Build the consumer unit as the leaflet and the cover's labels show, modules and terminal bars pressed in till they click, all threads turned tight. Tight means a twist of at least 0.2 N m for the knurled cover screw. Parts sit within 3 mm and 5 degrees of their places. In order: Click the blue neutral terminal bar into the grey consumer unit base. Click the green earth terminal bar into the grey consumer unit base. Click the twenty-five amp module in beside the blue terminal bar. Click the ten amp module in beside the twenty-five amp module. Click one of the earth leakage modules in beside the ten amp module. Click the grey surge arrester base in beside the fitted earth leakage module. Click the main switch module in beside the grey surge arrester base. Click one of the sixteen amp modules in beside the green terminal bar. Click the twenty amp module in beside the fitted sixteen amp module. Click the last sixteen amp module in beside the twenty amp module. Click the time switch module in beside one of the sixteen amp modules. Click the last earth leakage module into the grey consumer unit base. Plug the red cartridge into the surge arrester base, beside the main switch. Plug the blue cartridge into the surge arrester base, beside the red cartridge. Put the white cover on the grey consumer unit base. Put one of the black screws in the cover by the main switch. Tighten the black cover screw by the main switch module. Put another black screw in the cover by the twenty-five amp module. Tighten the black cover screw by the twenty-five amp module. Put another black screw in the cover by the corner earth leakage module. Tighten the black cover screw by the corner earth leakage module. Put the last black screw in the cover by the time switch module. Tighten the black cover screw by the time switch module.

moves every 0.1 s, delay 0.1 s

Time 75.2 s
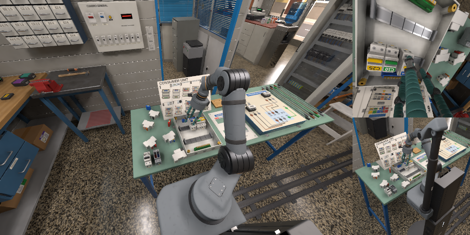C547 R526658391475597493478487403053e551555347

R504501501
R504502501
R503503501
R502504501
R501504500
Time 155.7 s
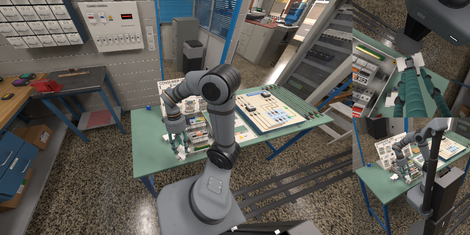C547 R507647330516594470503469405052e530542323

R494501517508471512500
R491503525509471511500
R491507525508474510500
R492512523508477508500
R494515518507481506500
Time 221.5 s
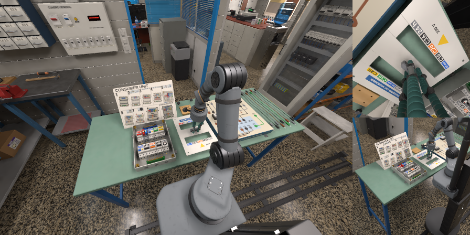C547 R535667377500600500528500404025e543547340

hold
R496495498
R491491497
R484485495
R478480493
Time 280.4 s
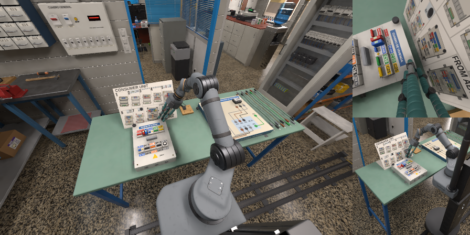C547 R476660400446583486444477580030e532569362

R501500500
hold
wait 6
R501500500500500500516
hold
hold
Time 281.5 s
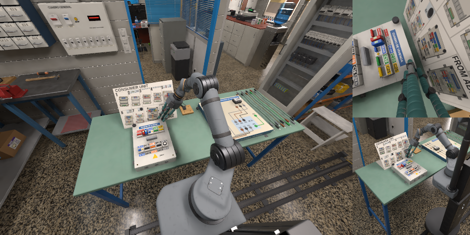C547 R476660400446583486444477580031e532569362

hold
hold
hold
R500500500501500497500
R500500500502500492500
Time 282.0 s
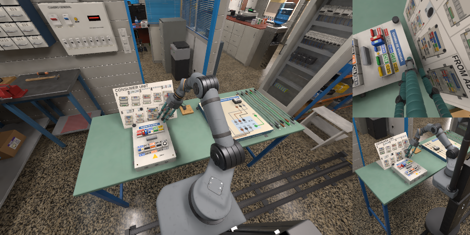C547 R476660400446583486444477580046e532569362

R500501499503499485500
R500502499505500478500
R500502500507500474500
R501502500507500473500
R502503501507500476500
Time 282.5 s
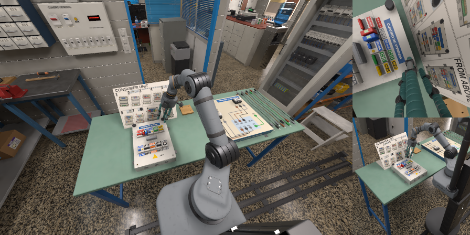C547 R477661399473596492438489578046e520564358

R502503501506500481500
R502501500504488487500
R501500501502465494500
R500500501500448498500
R501500500499442500500
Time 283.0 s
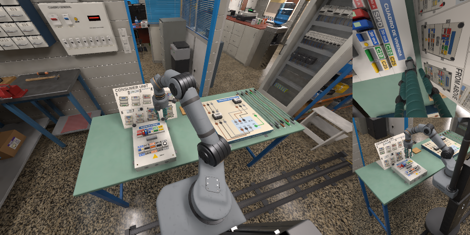C547 R478661400502600500415502553046e507564356

R500500499499454500465
R500500500500477500500
hold
hold
hold
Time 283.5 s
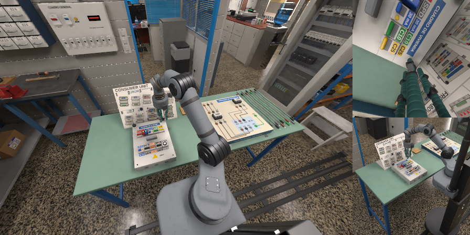C547 R477661400502600500400502502032e506564355

R500500500
hold
hold
hold
hold
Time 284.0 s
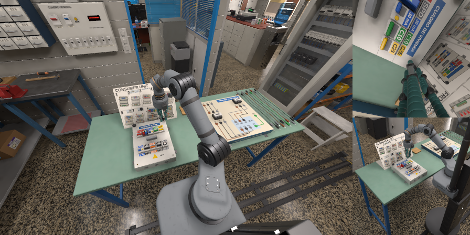C547 R477662400502600500400502503025e506564355

hold
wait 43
R500500500500503500500
R500501500500520500500
R500501500501539500500
R500502500501549500500
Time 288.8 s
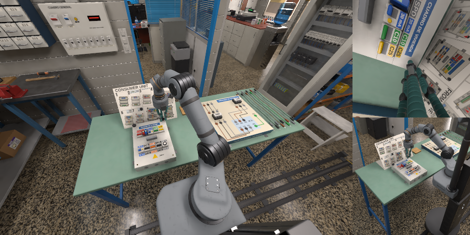C547 R477662400502600500405502532025e506564356

R501502501501550500500
R501502501501550500500
R501502501501550500500
R501501501501550500500
R501501501501550499500
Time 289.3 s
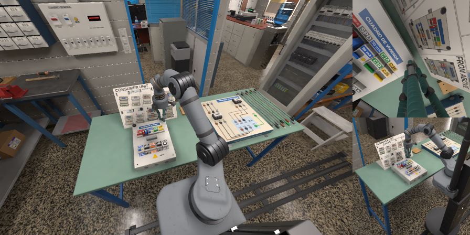C547 R477662400501600500469501595025e506563356

R501502501501550499500
R502502501501551499500
R502502501501551499500
R502501501501550500500
R502501501501550500500
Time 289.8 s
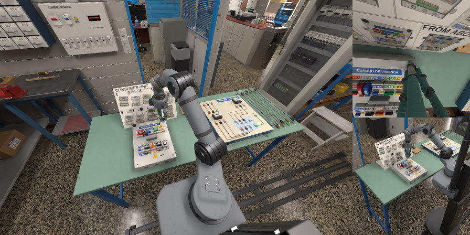C547 R477662400501600500558499582025e505562355

R503502501501550499500
R503502501501551499500
R503501501501550500500
R503501501501550500500
R503502500501551500500
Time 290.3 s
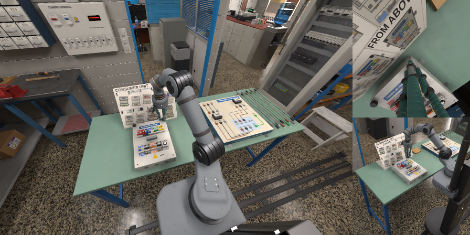C547 R477662400501600500600499503025e504561355

R503502500501551499500
R503502500501550499500
R503501500501550499500
R503501500501550499500
R503502500501550499500
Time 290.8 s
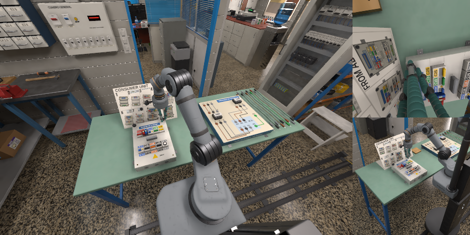C547 R477662400501600499562499421024e503560355

R502502500501550499500
R502502500501551499500
R502501500501551499500
R502501500501550499500
R502502500501550499500
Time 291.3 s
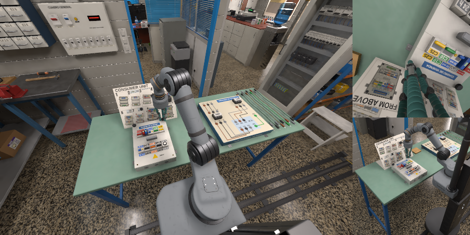C547 R477662400501600500483500402024e502560355

R502502500501551499500
R502502500501550499500
R502502500500544499510
R502501500500526500500
hold
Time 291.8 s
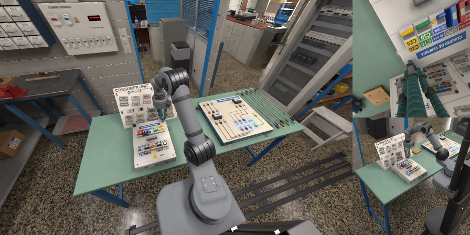C547 R478662400501600499413501450033e500559355

hold
R499499499500493499500
R499499500500474499500
R499499500500457500500
R500499500499450500500
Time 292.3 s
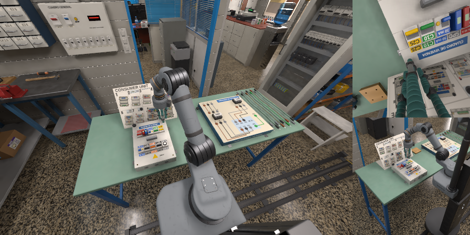C547 R478662400502600500435501424034e500559354

R500500500499449500500
R500500500499449500500
R500500500499449500500
R500500500499448500500
R500500500499448500500
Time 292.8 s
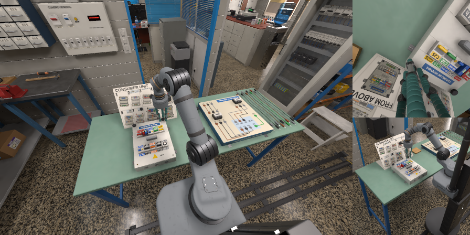C547 R477662400502600500524499403034e501559355

R500500500499449500500
R500500500499449500500
R500500500499449500500
R500500500499449500500
R500500500499449500500
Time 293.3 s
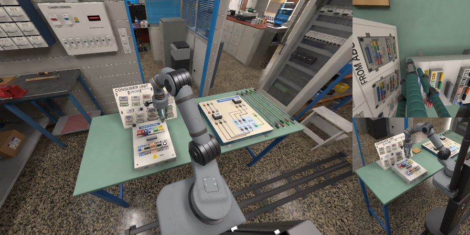C547 R478661400502600500593498462034e502560355

R500500500499448500500
R500500500499449500500
R500500500499449500500
R500500500499448500500
R500500500499448500500
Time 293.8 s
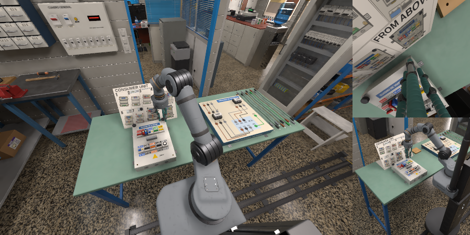C547 R477662400502600500589498546034e503561355

R500500500499449500500
R500500500499449500500
R500500500499448500500
R500500500499449500500
R500500500499449500500
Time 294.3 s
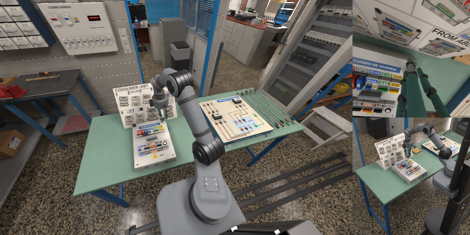C547 R477661400502600500514500599034e504561355

R500501500499449500500
R500501500500448500500
R500500500500448500500
R500499500499449500500
R500500500499449499500
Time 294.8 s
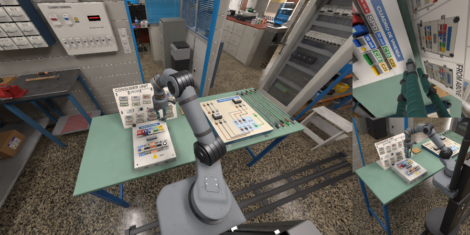C547 R477661400501600500422501562034e505562355

R500500500499448499500
R500500500499448500500
R500500500500458500476
R500500500500479500500
R500500500500494500500
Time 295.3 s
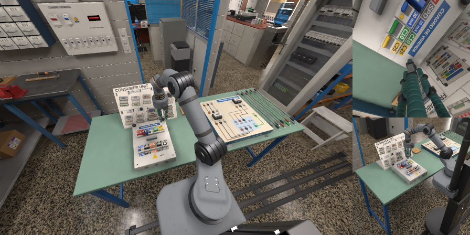C547 R477662400502600500400502490029e505562355

hold
hold
hold
hold
hold
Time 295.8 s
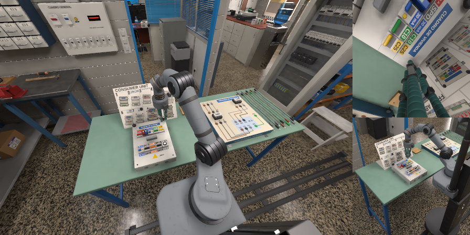C547 R477662400502600500401502490025e505562355

hold
R501500500
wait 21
R501501500
R501502500
hold
hold
hold
hold
hold
R501502500500522500500
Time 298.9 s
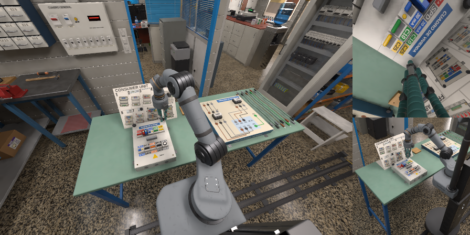C547 R477662400502600500401502490024e505562355

R501502500500544500500
R501502500501554500500
R501502500501554500500
R501502500501554500500
R501502501501555500500
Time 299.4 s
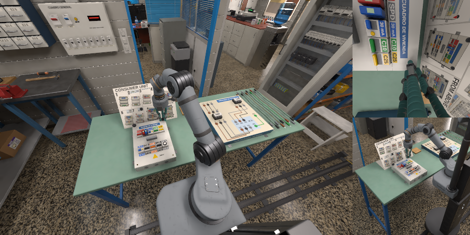C547 R477662400502600500424501565024e504562356

R502502501501555500500
R502502501501554499500
R502502501501554499500
R502502501501555499500
R502502501501555499500
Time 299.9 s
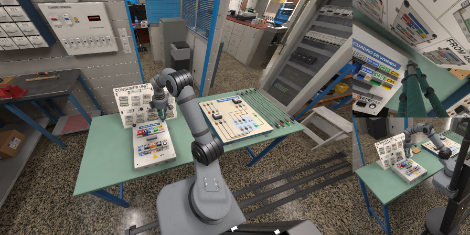C547 R477662400501600500503500600024e504561355

R502502501501554499500
R502502501501555499500
R502502501501555500500
R502501500501555500500
R502501500501555499500
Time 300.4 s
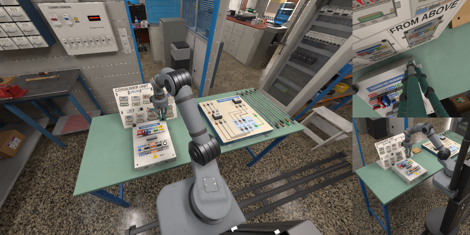C547 R477662400501600499590499543024e502560355

R502501500501555499500e500500500
R503501500501554499500
R503501500501555500500
R502501500502554499500
R502501500501554499500
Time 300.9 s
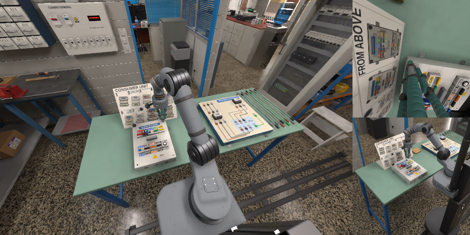C547 R477662400501600499590499456024e501560355

R502501500501555499500
R502501500501555499500
R502501500501554499500
R502501500501555499500
R502501500502554499500
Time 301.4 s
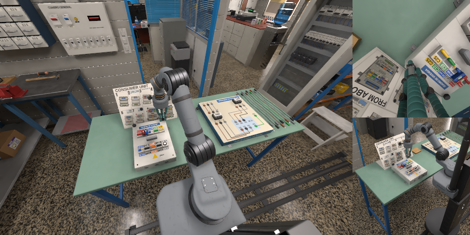C547 R477662400501600499512499401024e500559355

R502501500502554499500
R502501500501554499500
R502501500501554499500
R502501500501551499511
R502501500500532499500
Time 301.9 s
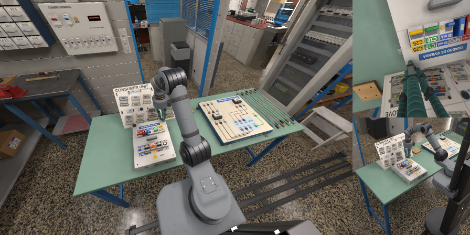C547 R477662400501600500418501443024e497558354

R502501500500512499500
hold
R499500500500496500500
R499500500500477500500
R500500500500456500500
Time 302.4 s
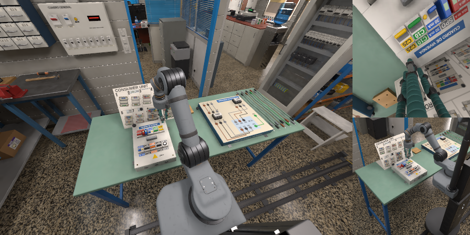C547 R478662400502600499409501458035e497558354

R500500500499445500500
R500500500499444500500
R500500500499443500500
R500500500499443500500
R500500500499443500500
